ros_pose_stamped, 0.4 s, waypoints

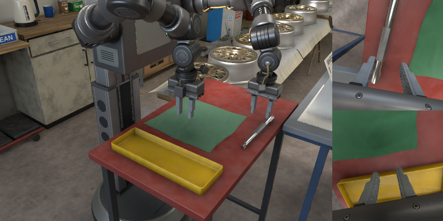R 412 -185 131, 0 0 -100, 100 4 0, 33. L 579 71 73, 0 0 -100, -100 1 0, 48. Base. Camera 900 -921 642, -53 69 -50, 79 61 -1
right_pose: {position: {x: 0.4121, y: -0.1853, z: 0.1313}, orientation: {x: 0.691, y: 0.722, z: -0.002, w: 0.001}}
right_gripper: {position: 0.0332}
left_pose: {position: {x: 0.5792, y: 0.0706, z: 0.0726}, orientation: {x: 0.702, y: -0.712, z: 0.000, w: 0.001}}
left_gripper: {position: 0.0480}
base: {forward: 0.0000, left: 0.0000, turn_left: 0.000}

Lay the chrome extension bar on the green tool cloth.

right_pose: {position: {x: 0.4125, y: -0.1859, z: 0.1309}, orientation: {x: 0.691, y: 0.722, z: -0.001, w: 0.000}}
left_pose: {position: {x: 0.5944, y: 0.0564, z: 0.0767}, orientation: {x: 0.697, y: -0.717, z: 0.000, w: 0.001}}
left_gripper: {position: 0.0563}
